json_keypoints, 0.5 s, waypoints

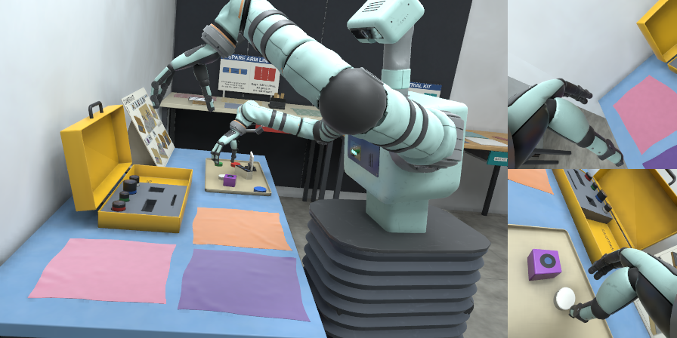R 372 -544 76, 0 1 -100, 90 44 0, 54, tips 13 6 105, 18 73 105, 4 73 105. L 548 153 372, 0 0 -100, -100 0 0, 81, tips 13 10 103, 18 -89 104, 3 -90 105. Base. Camera 566 955 488, -19 -94 -28, -98 17 11
{"right": {"points": [372.1, -544.8, 196.1, 339.1, -560.1, 76.0, 405.3, -527.9, 76.2], "thumb": [12.6, 6.4, 104.6], "index": [18.1, 72.8, 105.3], "middle": [3.9, 72.6, 105.3]}, "left": {"points": [548.2, 152.5, 491.6, 497.6, 152.6, 371.7, 598.2, 152.7, 371.5], "thumb": [12.7, 10.3, 103.3], "index": [17.8, -89.0, 104.3], "middle": [3.4, -89.5, 105.3]}, "base": [0.0, 0.0, 0.000]}

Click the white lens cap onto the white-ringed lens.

{"right": {"points": [372.3, -543.2, 136.9, 339.0, -559.9, 17.0, 405.3, -527.1, 16.8], "thumb": [12.7, 7.1, 104.5], "index": [18.1, 73.0, 105.3], "middle": [3.9, 72.8, 105.3]}, "left": {"points": [548.3, 152.8, 491.6, 497.9, 152.7, 371.7, 598.5, 152.8, 371.6]}, "base": [0.0, 0.1, 0.000]}
